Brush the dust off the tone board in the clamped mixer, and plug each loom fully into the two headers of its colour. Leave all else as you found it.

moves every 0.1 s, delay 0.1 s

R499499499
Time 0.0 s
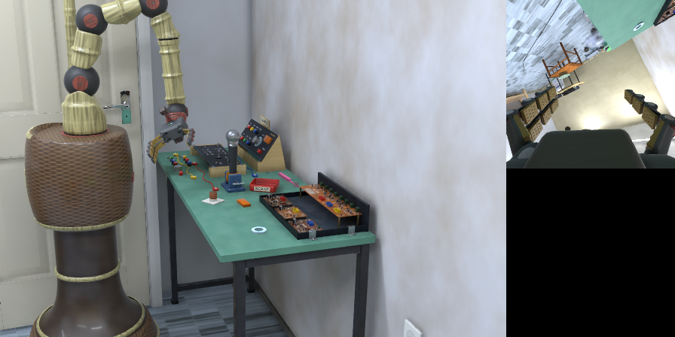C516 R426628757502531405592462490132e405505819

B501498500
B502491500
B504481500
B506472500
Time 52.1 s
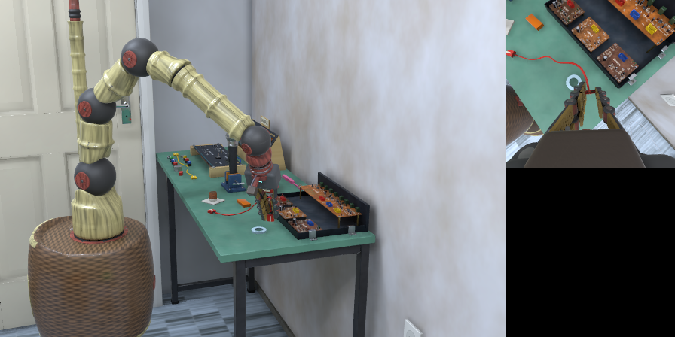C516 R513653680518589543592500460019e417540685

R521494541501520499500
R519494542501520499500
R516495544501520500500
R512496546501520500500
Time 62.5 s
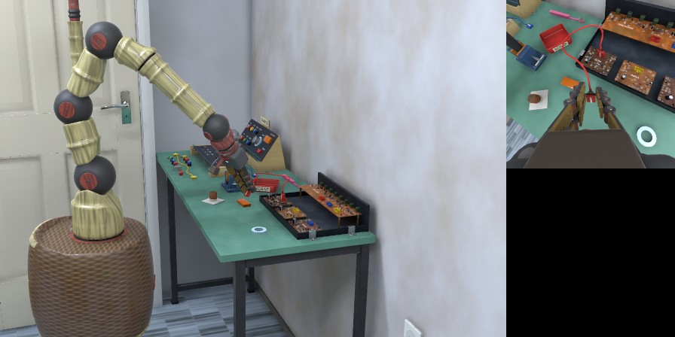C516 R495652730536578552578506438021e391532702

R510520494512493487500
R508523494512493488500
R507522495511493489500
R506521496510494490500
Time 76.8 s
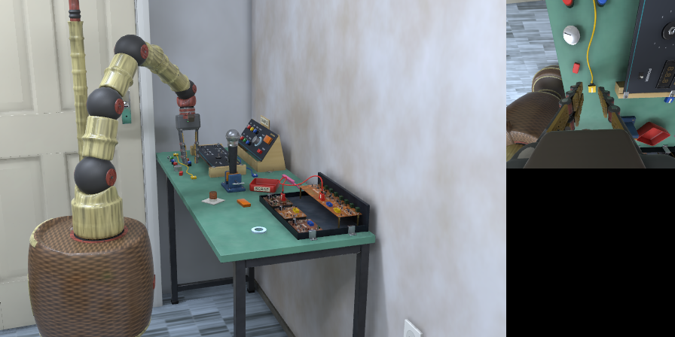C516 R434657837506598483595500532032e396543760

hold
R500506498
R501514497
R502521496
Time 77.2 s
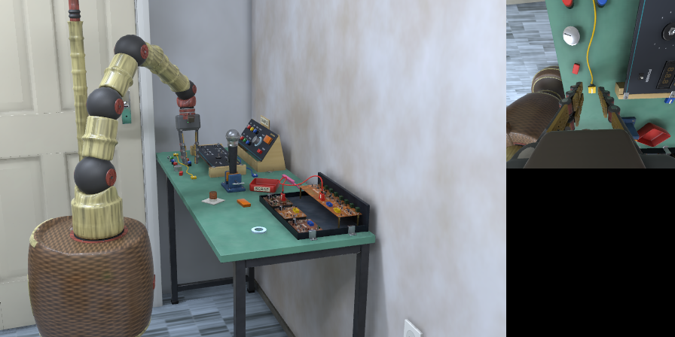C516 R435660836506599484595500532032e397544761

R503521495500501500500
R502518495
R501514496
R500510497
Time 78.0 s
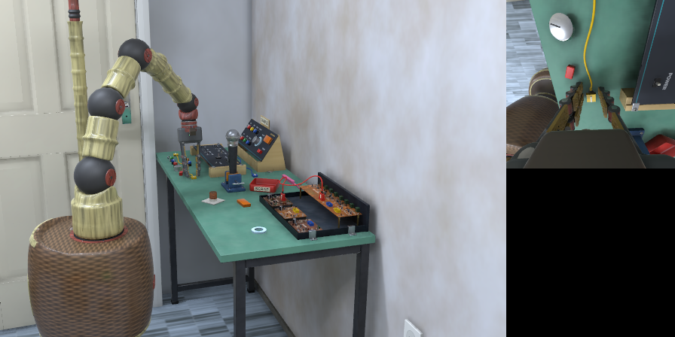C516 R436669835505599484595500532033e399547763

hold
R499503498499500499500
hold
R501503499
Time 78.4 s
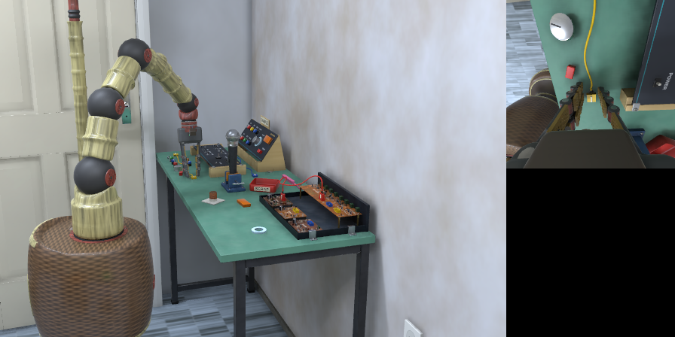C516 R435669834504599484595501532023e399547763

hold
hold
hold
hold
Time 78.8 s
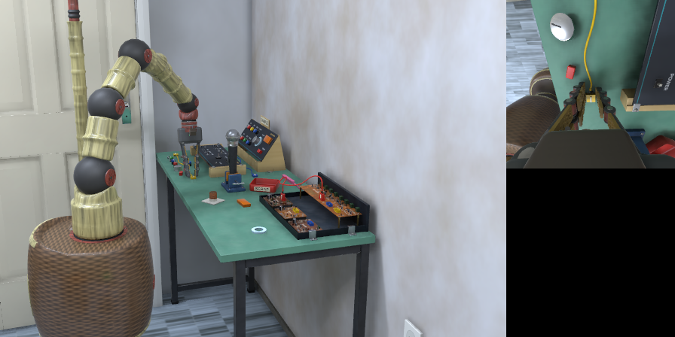C516 R436670834504599484595501532021e399547763

hold
R500491499501500499500
R500478501503500500500
R498461504507500501500
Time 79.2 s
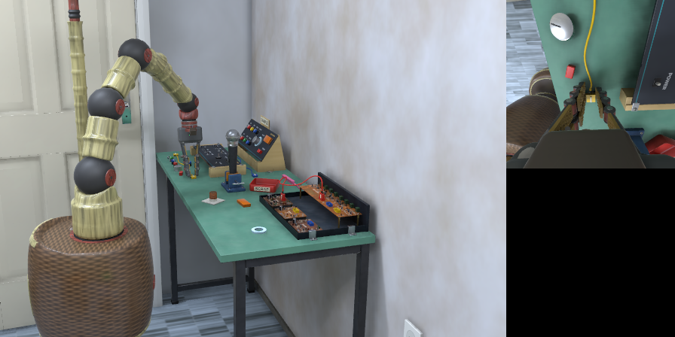C516 R436666835505599485595500532021e398545761

R496451507511500503500
R494447511515500505500
R494447515517500506500
R494449518518500506500
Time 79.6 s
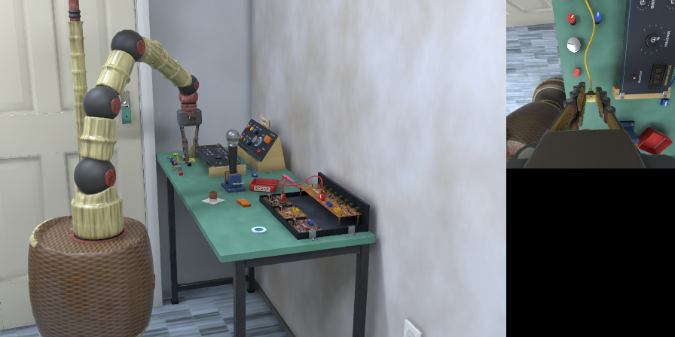C516 R434646839499600505595500532021e395537748

R493451521518500506500
R492453523519500506500
R491454525519500506500
R489457528519500506500
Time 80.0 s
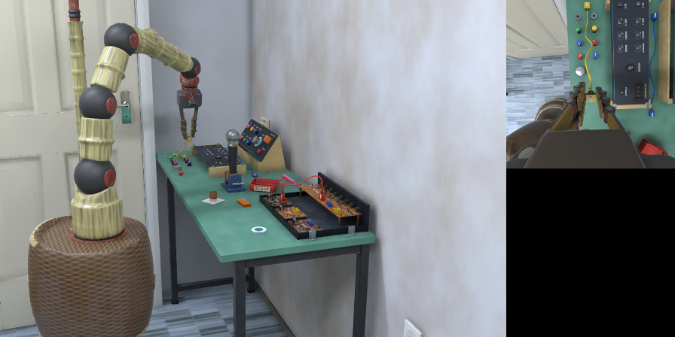C516 R431628849490595530595500531021e392532739

R489459530519500507500
R488463532520500507500
R488465534520500506500
R486468537519500506500
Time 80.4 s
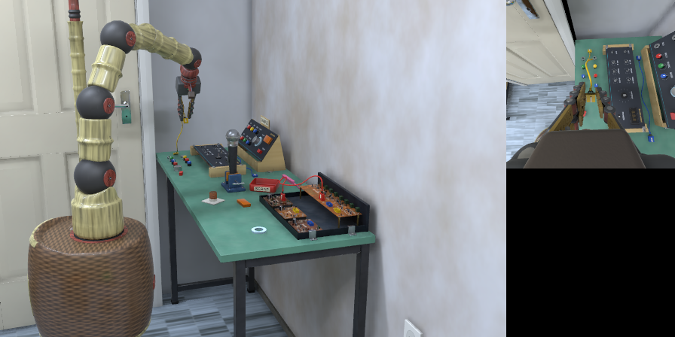C516 R426612863482582554595500531021e391531735

R485469540518500506500
R484472542516500505500
R484474543513500504500
R485474541508500502500
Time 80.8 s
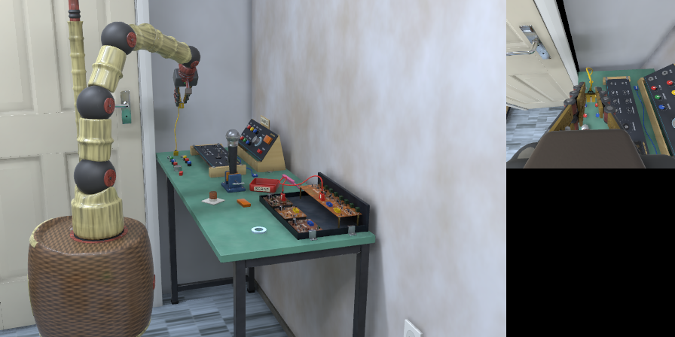C516 R420600882476566571595500531021e392533739

R485472538504500501500
R488466529
R491460519
R496455507
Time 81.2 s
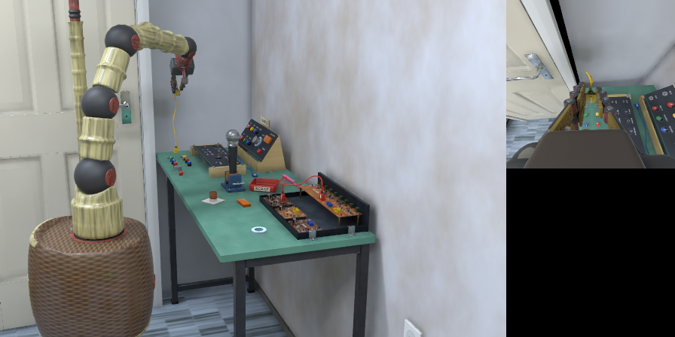C516 R416588893476565572595500531021e392534746

R499456496
R504460484
R507464473
R510474463
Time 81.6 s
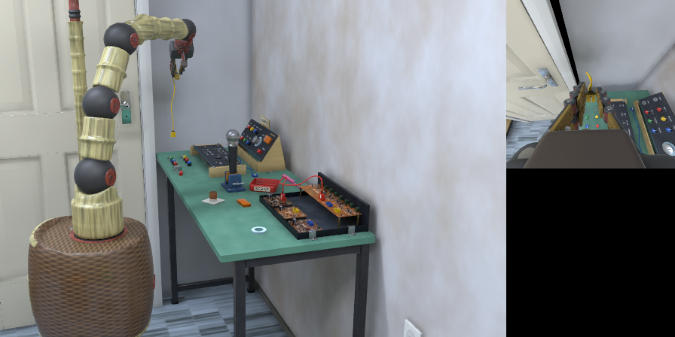C516 R417572888476565573595500531021e391532742

R512483455
R513493449500499500500
R514498446
R514501444500500500500
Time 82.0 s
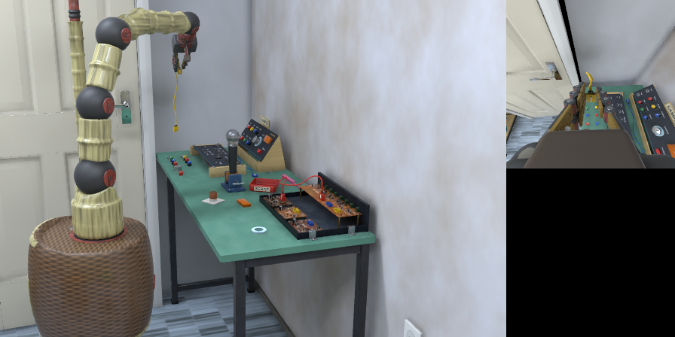C516 R423568868476563573595500532021e388527727

R514501444
R513501443
R514501443
R514501443
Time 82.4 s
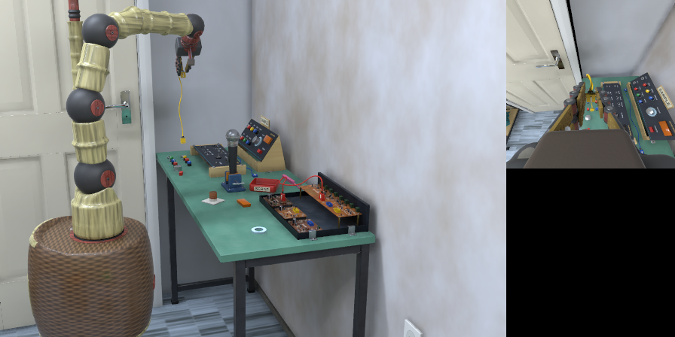C516 R429568845476563574595500531021e381525712

R515502443e485496479
R514502444e485496481
R514501444499500500500e484498484
R514501443e484501488
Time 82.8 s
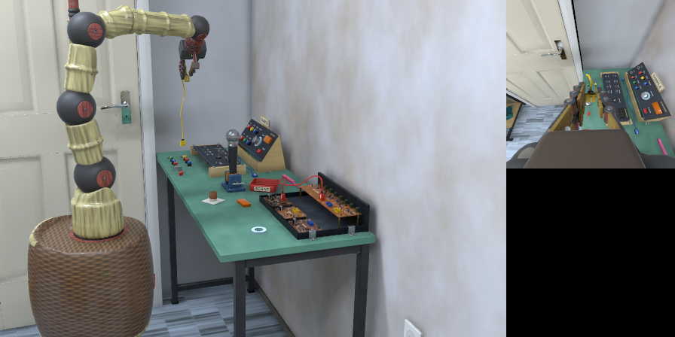C516 R435569823476563574595500531021e374524703

R515501443e485501491
R515501443e487500495
R515502443
R514501443
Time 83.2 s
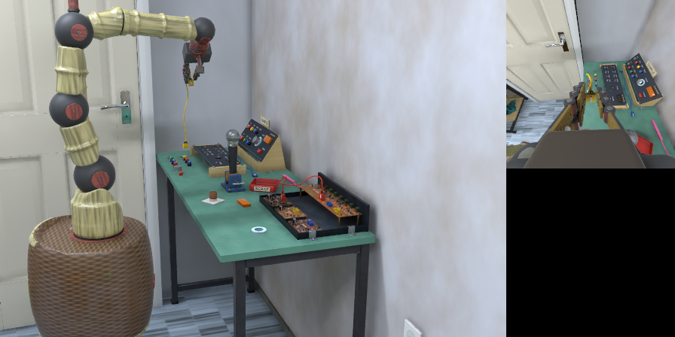C516 R442570797476563574595500531021e367524700

R514501443500500500500
R514501443
R514502443
R515502443
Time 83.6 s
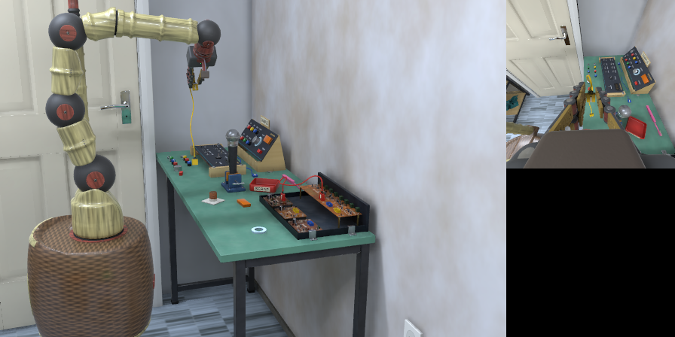C516 R448571777476562575595499530021e363525701

R515502442
R515502442
R514502443
R514502443
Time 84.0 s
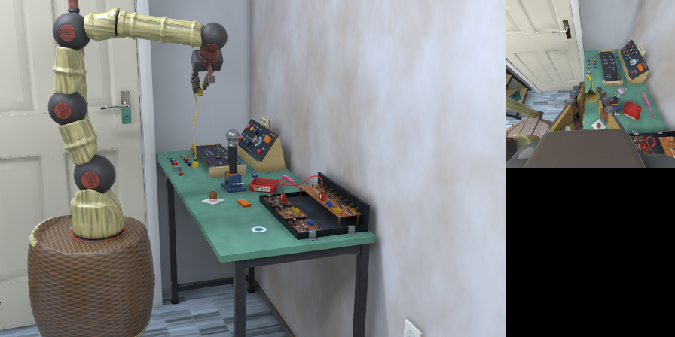C516 R455572751477562575595499530021e367524704

R514502443
R514503443
R514507445
R513516450500499501500
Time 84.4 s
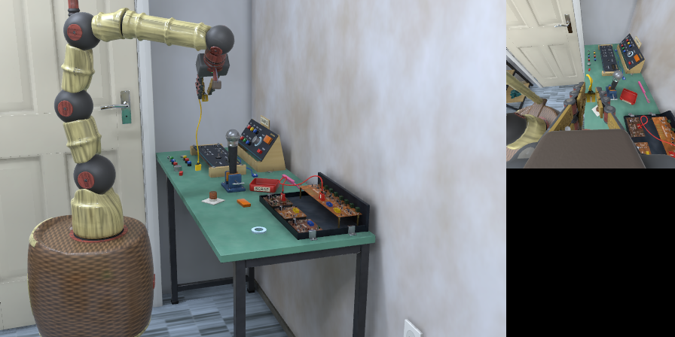C516 R460573731477562575595499530021e376524703

R511526456
R510536462
R510541464
R511539462
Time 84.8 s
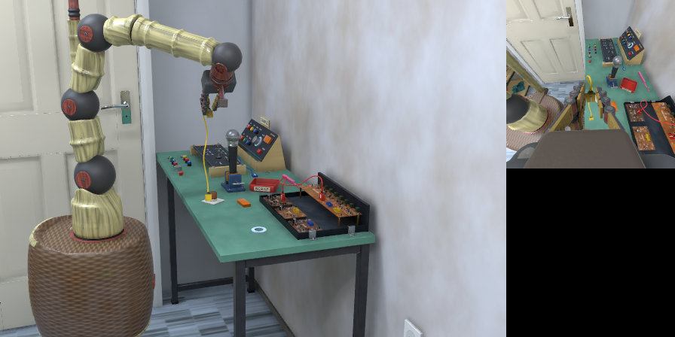C516 R465586715476561575595500531021e387526699

R513533457
R514528453
R514526451
R514528453
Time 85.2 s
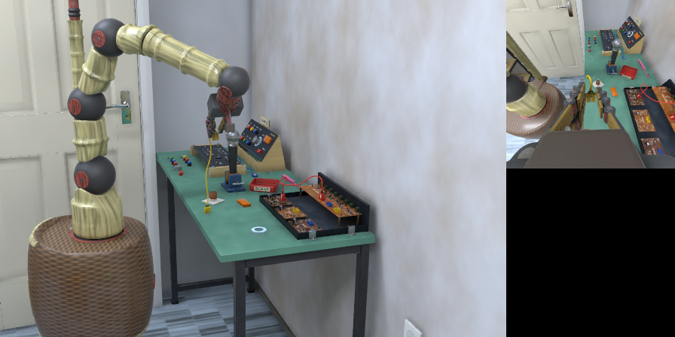C516 R471599697476561575595500531021e399529691

R513531457
R511535462
R510537465
R510538466
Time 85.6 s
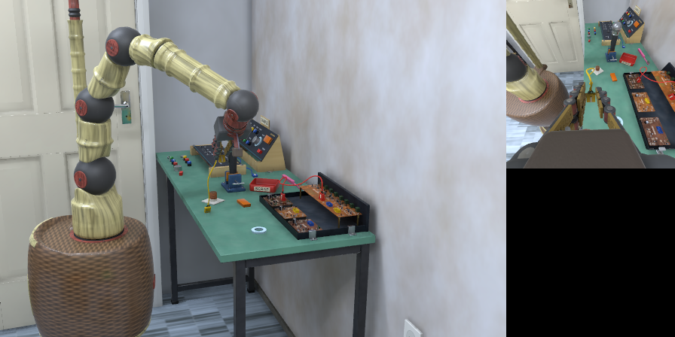C516 R477614678475561575595500531021e411535680

R510539466
R510539467
R509539470500500500500
R507540476501500500500
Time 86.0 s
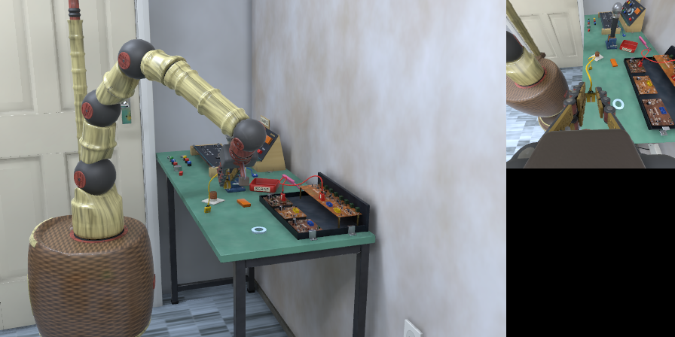C516 R481628666475561576595500531021e421543670

R505539483
R502525491500500500500
R500509497
hold
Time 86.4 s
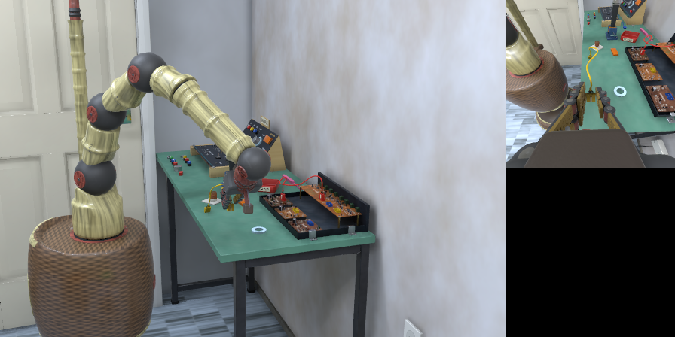C516 R483639661475559577595500531021e426549664

R499498501500500500500
hold
Re504498497
R499498501
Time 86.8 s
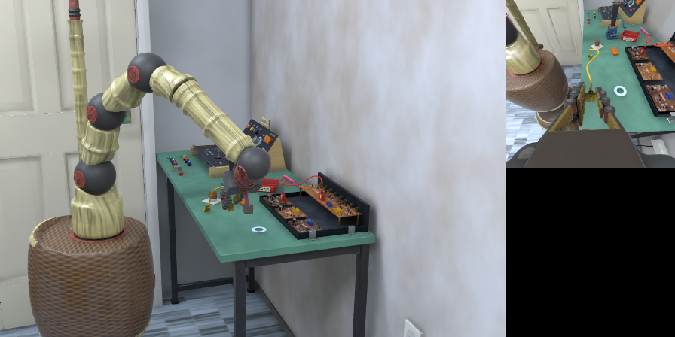C516 R483639661475559577595500531021e427549664

hold
hold
R500515497501500500500
R502532492502500501500
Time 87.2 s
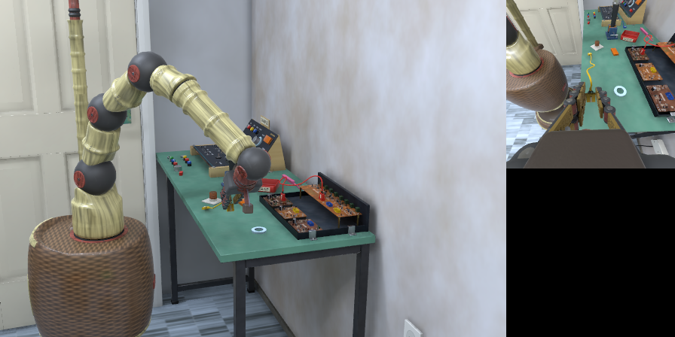C516 R483643660475559577595500531021e428549663

R503542489504500502500
R503541489504500501500
R501537492503500500500
R500532494502501500500
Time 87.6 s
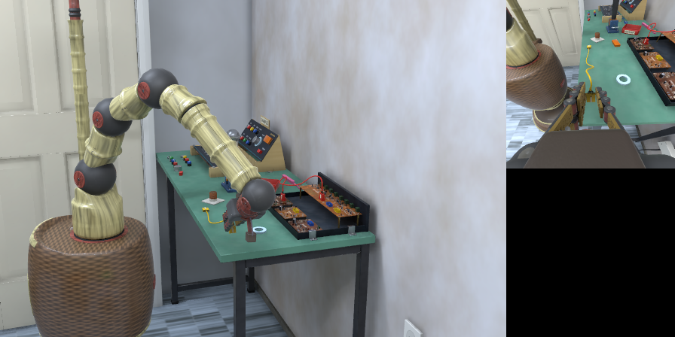C516 R484658656473554580595500531021e436561654

R500524495500501500500
R500518496498500500500
R501509496495500498500
R501504497492500497500
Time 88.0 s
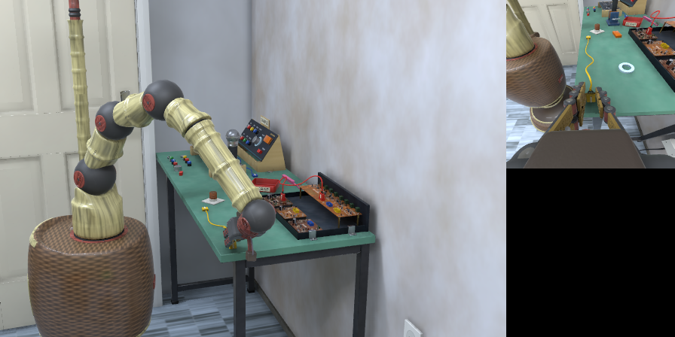C516 R485666654474554580595500531021e438565652

R501505496488500496500
R501504497485500496500
R500503500483500495500
R499501503481500494500
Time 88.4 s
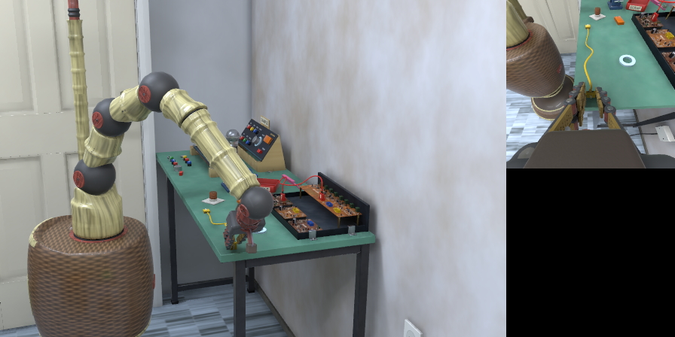C516 R485666653477569569595500531021e434558658

R499501503480500493500
R500500503481500493500
R500500503484500495500
R500500502488500496500
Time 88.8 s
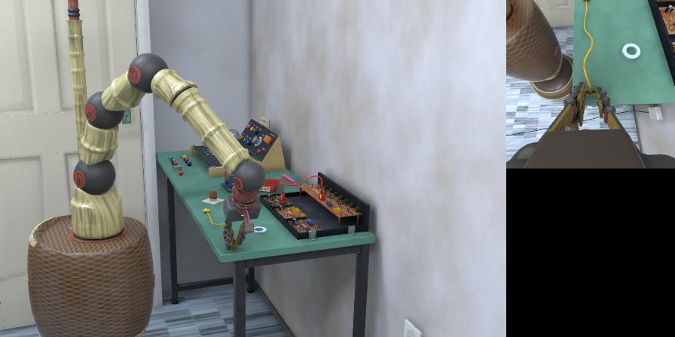C516 R485666654485587547595500531021e426548668

R499500502493500498500
hold
hold
hold
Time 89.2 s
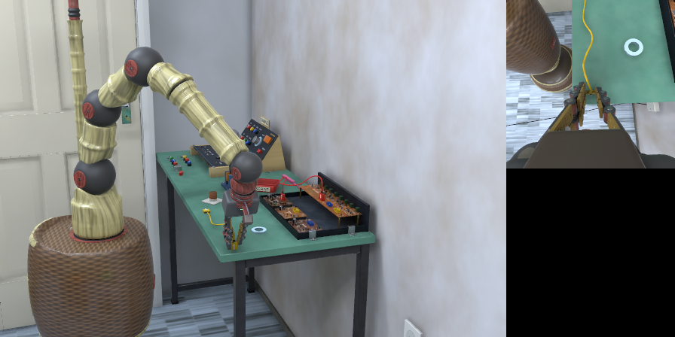C516 R485666654485589544595500531021e424546671

R500495501499504500500
R500490502499507500500
R503484506500511499500
R506481511500514499500
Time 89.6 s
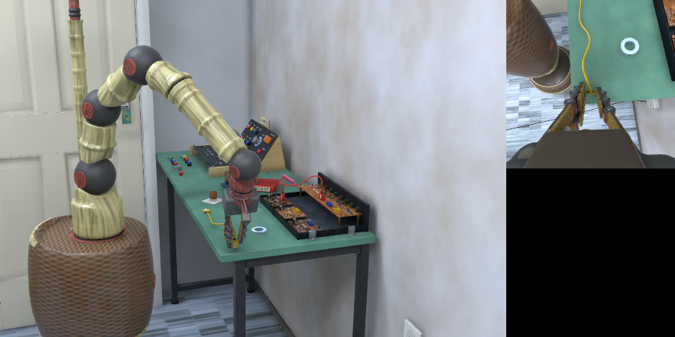C516 R486664655490589544597500523021e421544672

R511483515500517500500
R516487519501519500500
R520490522501519500500
R521491524501519499500
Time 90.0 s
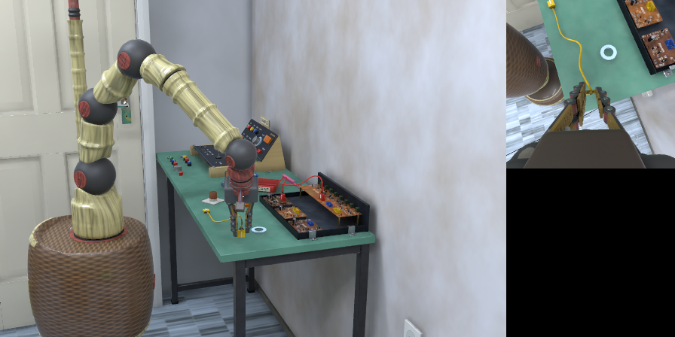C516 R493658663502589546600500494021e417541677

R521491525500519499500
R521491525500519499500
R520491525500519499500
R520492526501519499500
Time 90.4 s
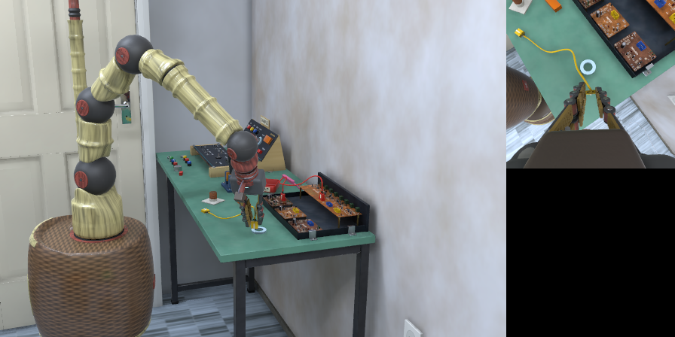C516 R502655674515589543594500467021e414538683

R519492527501519499500
R518493528501519499500
R517494528500519499500
R517495529500519500500
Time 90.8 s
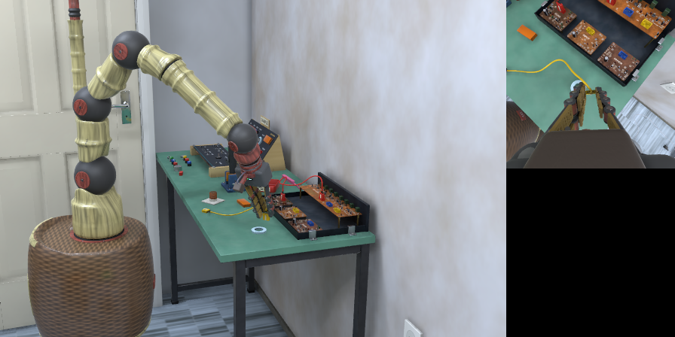C516 R510654685527589537582499443021e410536689

R517494529500519500500
R518494529501519499500
R517494530501518499500
R516495530501518499500
